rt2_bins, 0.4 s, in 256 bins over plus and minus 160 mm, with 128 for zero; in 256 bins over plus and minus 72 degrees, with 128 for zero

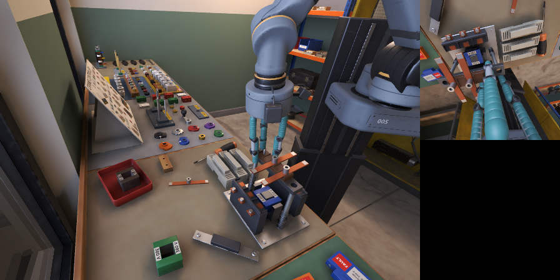R 242 -320 1018, -10 13 -99, -43 -90 -8, 41. Base. Camera 712 -408 1345, -83 -11 -54, -16 99 4

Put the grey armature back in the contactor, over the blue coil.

0 129 129 119 128 126 128 204 128 128 128
